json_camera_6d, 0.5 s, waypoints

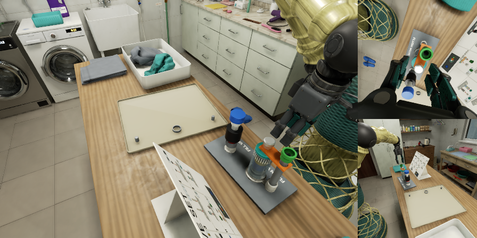R 283 29 495, -5 65 76, -83 40 -39, 50. Camera 612, -3 -74 -67
{"arm": {"position": [0.283, 0.029, 0.495], "rotation": [0.555, 0.648, -0.521, -0.831, 0.398, -0.390], "gripper": 0.050}}

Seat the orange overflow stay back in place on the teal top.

{"arm": {"position": [0.275, 0.051, 0.500], "rotation": [0.500, 0.682, -0.533, -0.864, 0.357, -0.354], "gripper": 0.050}}
